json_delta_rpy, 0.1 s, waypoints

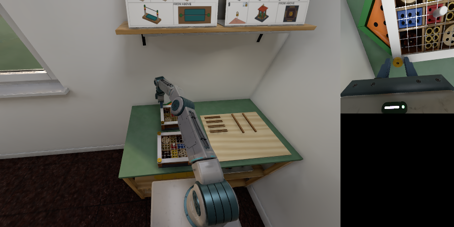R 765 163 94, 0 0 -100, -100 3 0, 35. Base. Camera 4 144 772, 69 -5 -72, -7 -100 0

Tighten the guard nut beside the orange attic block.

{"arm": {"position": {"x": -1.0, "y": 0.7, "z": 0.1}, "rotation": {"roll": 0.0, "pitch": 0.0, "yaw": 15.0}}}
